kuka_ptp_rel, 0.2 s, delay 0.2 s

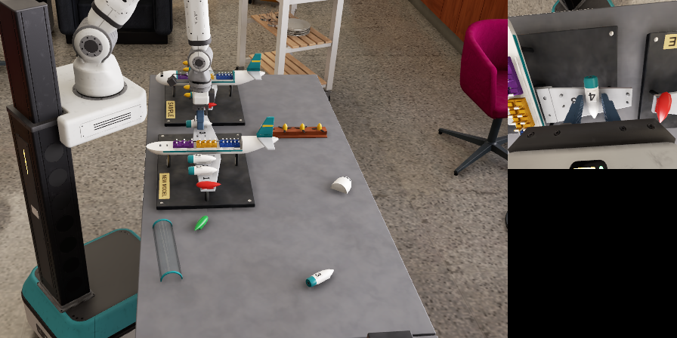R joints 42 32 144 3 4 -9, 290 -204 94, 0 0 -100, 58 82 0, 34. Torso joints 592. Base. Camera -778 -1566 1073, 58 60 -55, 74 -67 5

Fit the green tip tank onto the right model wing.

PTP_REL {A1 2.95, A2 -3.92, A3 0.10, A4 -2.24, A5 3.54, A6 4.78}
GRIP(36.6)
